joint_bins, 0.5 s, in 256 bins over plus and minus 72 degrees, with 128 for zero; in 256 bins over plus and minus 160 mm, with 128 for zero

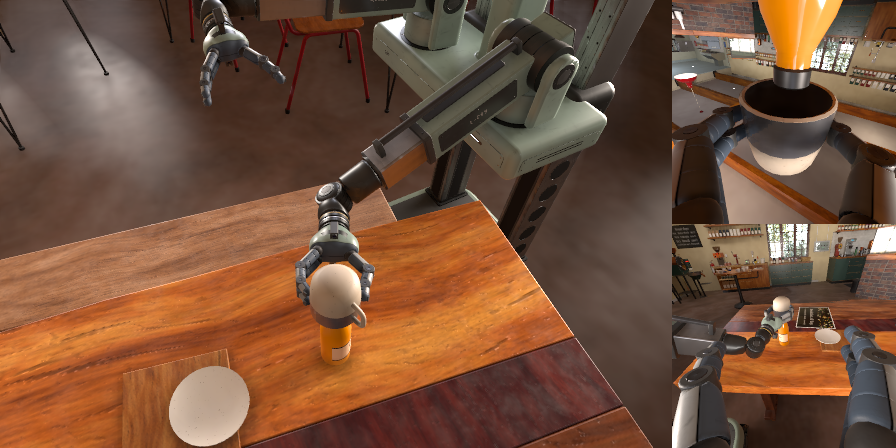R joints 8 95 136 77 -95 4, 615 -7 1117, 6 97 -22, 100 -7 -1, 126, tips 0 -75 146, 12 74 147, -12 74 147. L joints 4 69 86 68 66 -151, 631 413 983, 45 88 17, -89 46 0, 76, tips 0 50 146, 12 -44 146, -12 -43 146. Torso joints 616. Camera 821 777 1678, -29 -55 -78, -89 46 1

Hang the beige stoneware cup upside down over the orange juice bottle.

128 128 128 128 128 128 255 128 128 128 128 128 128 128 128 128 128 118 148 124 132 138 123 128 128 128 128 128 128 128 128 128 128
